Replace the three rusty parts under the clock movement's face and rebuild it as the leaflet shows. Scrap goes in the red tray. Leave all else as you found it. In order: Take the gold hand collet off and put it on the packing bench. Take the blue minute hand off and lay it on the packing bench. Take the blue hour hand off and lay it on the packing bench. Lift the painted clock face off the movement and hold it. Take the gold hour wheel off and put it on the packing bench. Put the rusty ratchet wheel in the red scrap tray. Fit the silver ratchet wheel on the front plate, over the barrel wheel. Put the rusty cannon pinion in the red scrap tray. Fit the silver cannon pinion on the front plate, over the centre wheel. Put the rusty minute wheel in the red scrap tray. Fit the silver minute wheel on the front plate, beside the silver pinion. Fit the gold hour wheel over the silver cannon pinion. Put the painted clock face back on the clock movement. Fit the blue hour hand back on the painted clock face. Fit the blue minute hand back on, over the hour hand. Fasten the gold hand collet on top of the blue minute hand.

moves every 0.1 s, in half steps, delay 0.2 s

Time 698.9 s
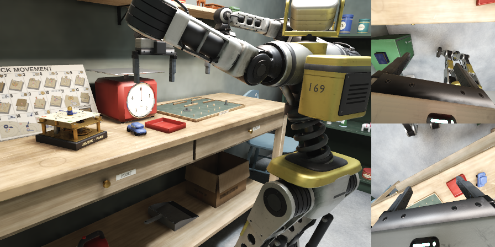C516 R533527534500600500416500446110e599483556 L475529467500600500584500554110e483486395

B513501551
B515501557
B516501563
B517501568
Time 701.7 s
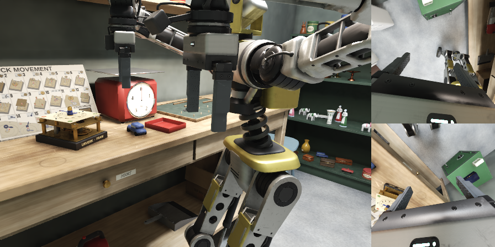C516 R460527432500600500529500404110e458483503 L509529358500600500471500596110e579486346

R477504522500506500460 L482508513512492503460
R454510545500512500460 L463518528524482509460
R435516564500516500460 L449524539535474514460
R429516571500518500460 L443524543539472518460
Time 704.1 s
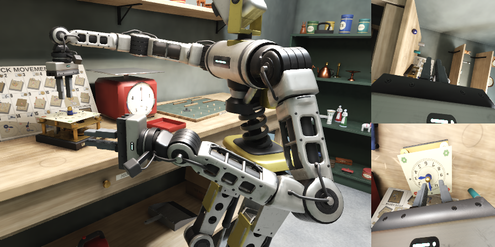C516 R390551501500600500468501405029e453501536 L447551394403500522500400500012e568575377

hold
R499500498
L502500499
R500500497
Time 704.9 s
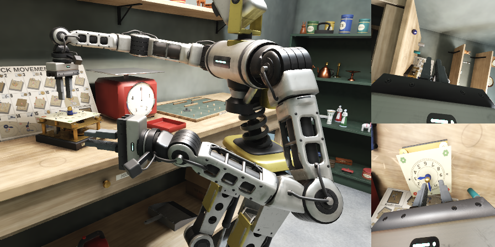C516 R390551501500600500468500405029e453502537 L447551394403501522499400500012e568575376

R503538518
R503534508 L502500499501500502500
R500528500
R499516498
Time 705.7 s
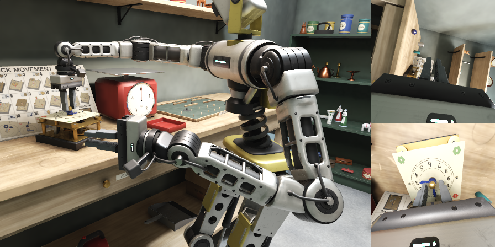C516 R391562505500600500468500405029e454506541 L447551394403500522500400500012e568575376

hold
hold
R499500498
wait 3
R500500500500500500472
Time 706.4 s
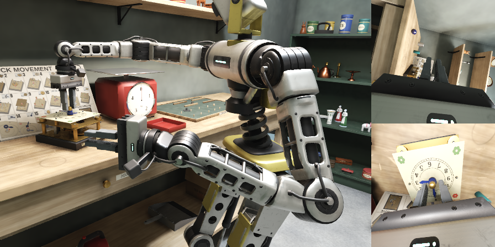C516 R391562505500600500468500405029e454506541 L447551394403500522500400500012e568575376

hold
hold
hold
R499488496
R499464496
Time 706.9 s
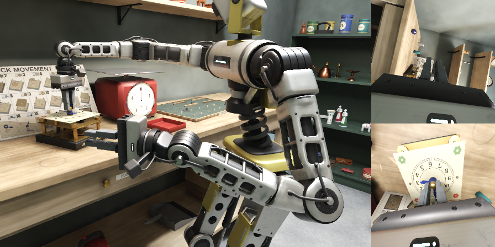C516 R391562505500600500468500405015e454506541 L447551394403500522500400500012e568575376

R515446494
R540452490500502500500
R566482491500506500500
R584518485500506500500e525498559 L498500501
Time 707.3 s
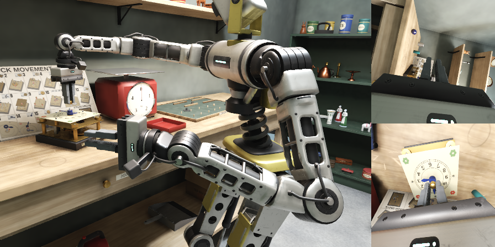C516 R395554503500600500467500405015e455502543 L447551394403500522500400500012e568575376

R594546482499504498500e524508555
R598554481500504497500
R596558481500506497500
R591560481499506498500
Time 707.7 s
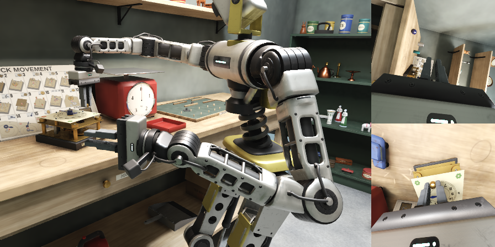C516 R414560500499600500464500407015e460504555 L447551394403500522500400500012e568575376

R576564485499504498500
R556568488
R532568493500502500500
R515564496500502500500
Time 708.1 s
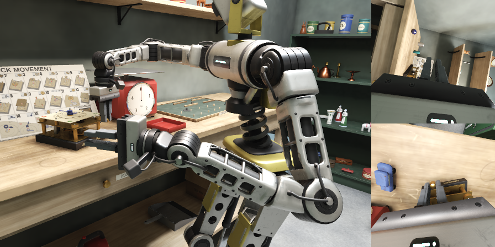C516 R431576496500600500461500408015e463509560 L447551394403500522500400500012e568575376

R504558499
R500554500
R500546500
R500536500e496510491
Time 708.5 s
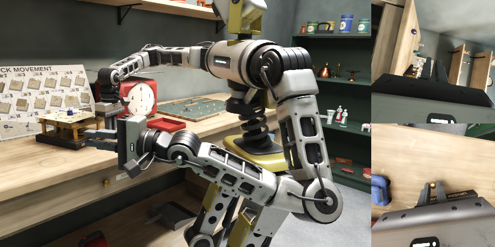C516 R432589496500600500460500408015e462514559 L447551394403500522500400500012e568575377

R500522500e498500497
R500510500 L502500499
hold
hold
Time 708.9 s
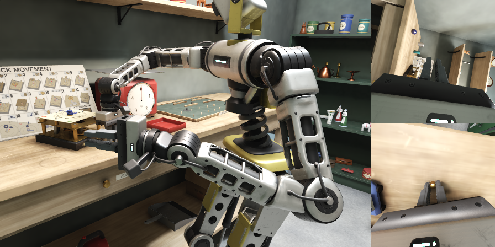C516 R432592496500600500460500408015e461515558 L447551394403500522500400500012e568576377

hold
R499502498500500500513
hold
hold
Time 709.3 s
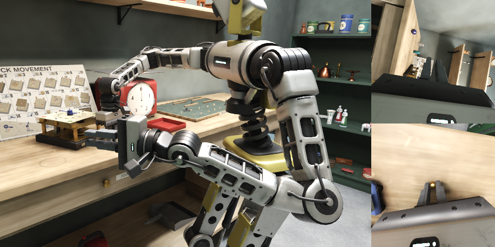C516 R432593496500600500460500408028e461515558 L447551394403500522500400500012e568576376

R501498502
R501486502
R500466500
R500450500
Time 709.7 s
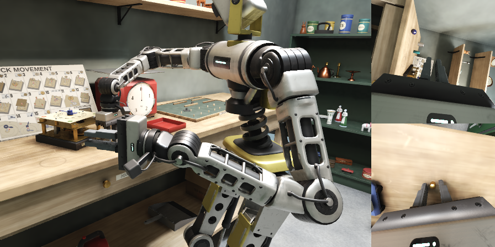C516 R432592496500600500460500408028e461515558 L447551394403500522500400500012e568576376

R500444500
R494440502
R487436502
R469434506
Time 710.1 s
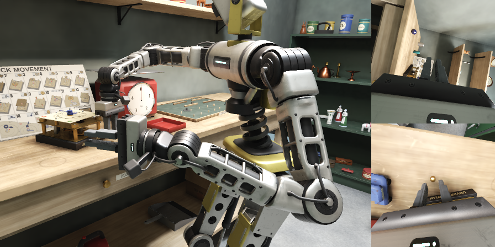C516 R432580496500600500460500408028e462510560 L447551394403500522500400500012e568575376

R450434510
R431438515 L498500501
R418444517
R410446517
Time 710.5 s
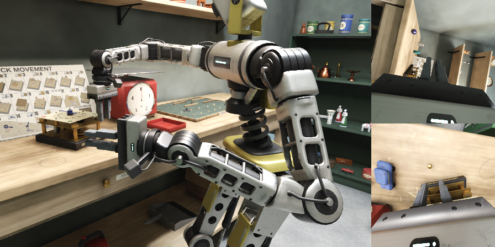C516 R420564499500600500460500408028e462506558 L447551394403500522500400500012e568576377

R409446519
R409452519
R409464519
R425488517
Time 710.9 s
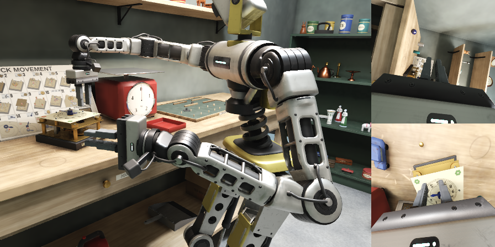C516 R402554502500600500460500408028e457503549 L447551394403500522500400500012e568576377

R453522510
R478536507
hold
hold
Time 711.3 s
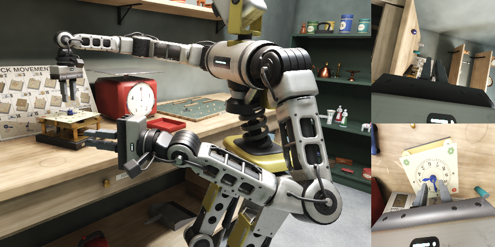C516 R391556505501600500460500408028e454504540 L447551394403500522500400500012e568576377

R499500498 L502500499
hold
hold
hold
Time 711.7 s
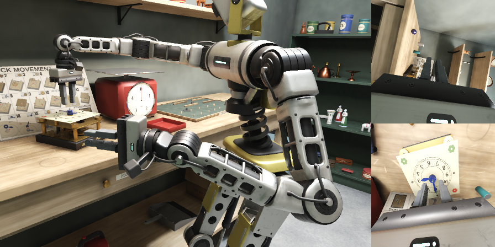C516 R391557505500600500460500408028e454504540 L447551394403500522500400500012e568576376

R501500502
hold
R500508500500500500503
R500524500e502502503
R500536500
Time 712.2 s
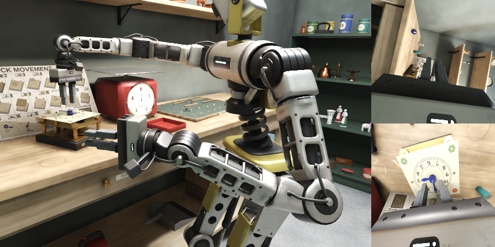C516 R391557505500600500460500408031e454504540 L447551394403500522500400500012e568576376

R501534502
R501526502
R501512502
hold
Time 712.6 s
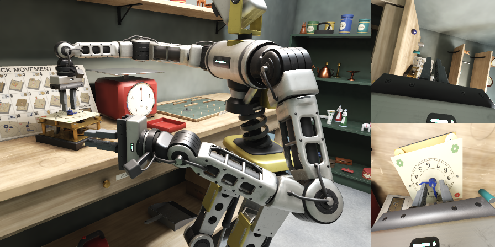C516 R391564505500600500460500408031e454506541 L447551394403500522500400500012e568575376

R499500498
hold
hold
R500500500500500500469
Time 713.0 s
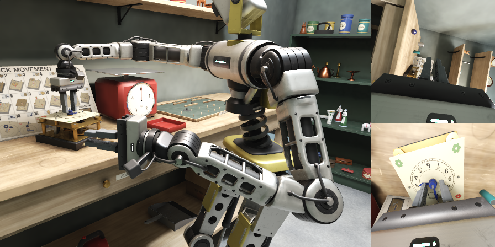C516 R391565505500600500460500408031e454507541 L447551394403500522500400500012e568575376

hold
hold
R500500497
R500486497
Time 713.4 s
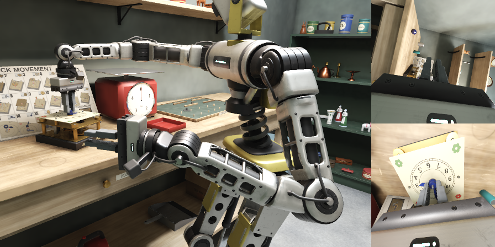C516 R391565505500600500460500408017e454507541 L447551394403500522500400500012e568575376

R500464497
R509446498
R521442502
R546458508
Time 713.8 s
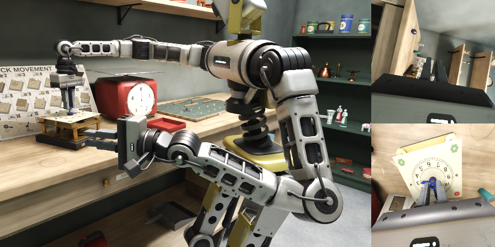C516 R392558504500600500460500408017e454504541 L447551394403500522500400500012e568575376

R574486512
R592510513
R600524513
R604532512
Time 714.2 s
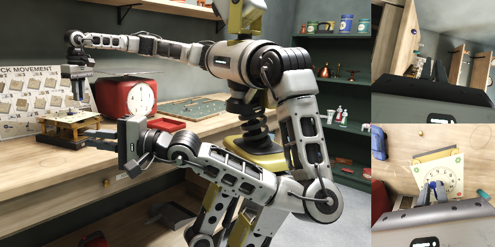C516 R409554507499600500460500408017e460502555 L447551394403500522500400500012e568575376

R604536512
R601540511
R596550511e539512546
R574568509
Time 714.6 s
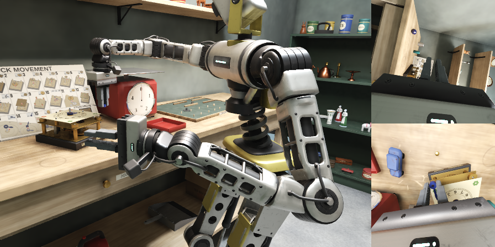C516 R428561509499600500460500408017e469505568 L447551394403500522500400500012e568575376

R546586505
R522590503
R508580501
R503564500
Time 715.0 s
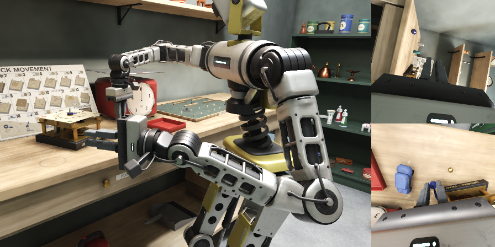C516 R439578510500600500460500408017e473510573 L447551394403500522500400500012e568576376

R500554500
R500542500
R500534500
R500522500
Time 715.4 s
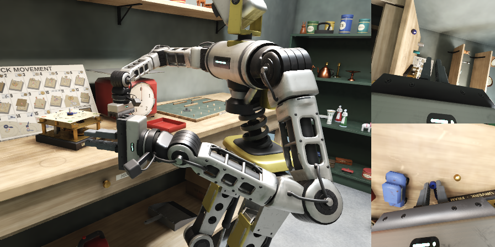C516 R439590510500600500460500408017e472514571 L447551394403500522500400500012e568576376

hold
hold
R500500500500500500513
hold
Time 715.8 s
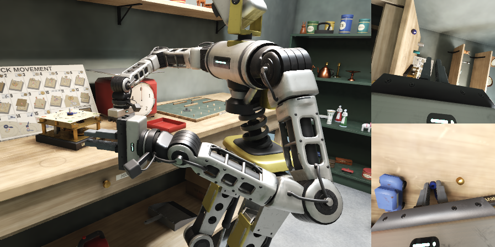C516 R439593510500600500460500408017e471515571 L447551394403500522500400500012e568576376

hold
hold
R500496500
R500478500
R500456500
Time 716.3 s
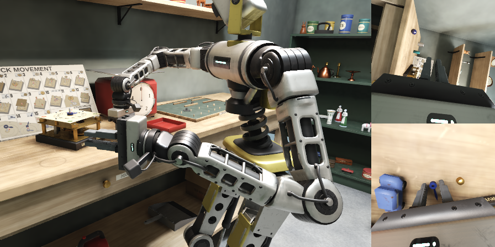C516 R439592510500600500460500408030e471515571 L447551394403500522500400500012e568576376

R500444500
R497442500500502500500e502478506
R487438500500508500500e500474497
R475434496500518500500
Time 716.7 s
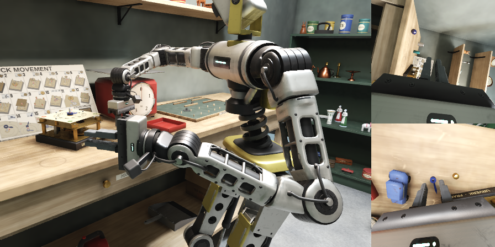C516 R439582510500600500460500408030e473511572 L447551394403500522500400500012e568575376

R455436494500532500500
R436440491500544500500
R424450492499552498500
R418456491500558500500
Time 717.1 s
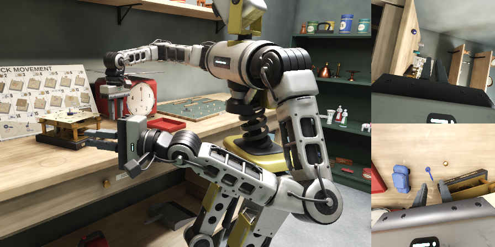C516 R430568509500600500441500420030e470507569 L447551394403500522500400500012e568576376

R418458491500558500500
R417458490500558500500
R418458491500558500500
R418460491501558502500
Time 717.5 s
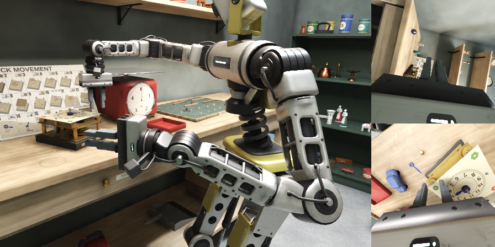C516 R412558507501600499412500452030e462504559 L447551394403500522500400500012e568576377

R420470490501556502500
R426484491501552502500
R445514494501538502500
R468536497501522502500
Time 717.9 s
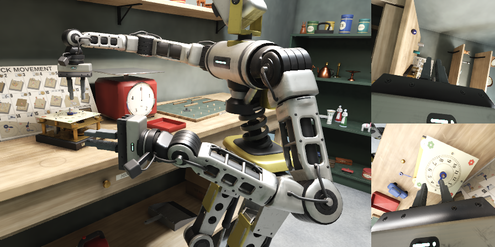C516 R395552505501600499400501492030e456501544 L447551394403500522500400500012e568576377

R486532501501510502500
hold
L500500500
R500500500
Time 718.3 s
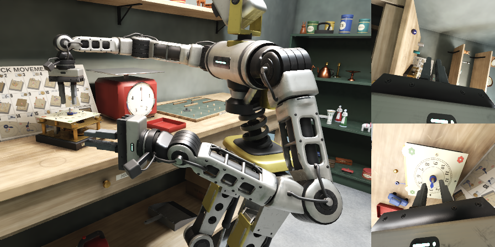C516 R391557505500600500400500503030e454504540 L447551394403500522500400500012e568576377

hold
hold
R500512500500500500504
R500526500
R500534500
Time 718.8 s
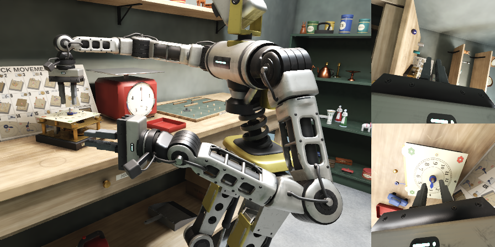C516 R391559505500600500400500503030e454504540 L447551394403500522500400500012e568576376

R500532503e498508501
R500530503e502506503
R500528500
R500516500
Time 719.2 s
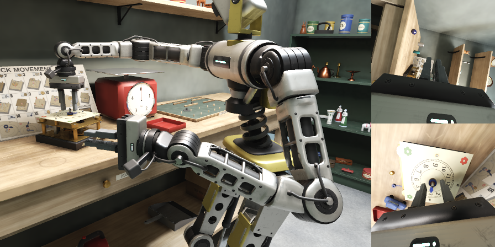C516 R391565505500600500400500503034e454506540 L447551394403500522500400500012e568575376

R499504498
R500500500
hold
R501500502500500500466
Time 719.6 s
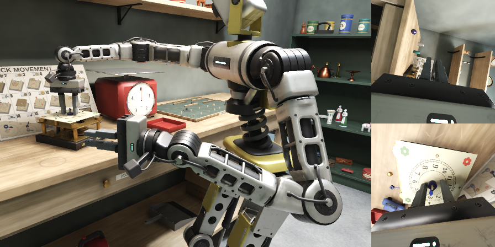C516 R391567505500600500400500503034e454507540 L447551394403500522500400500012e568576376

hold
hold
hold
R499496498
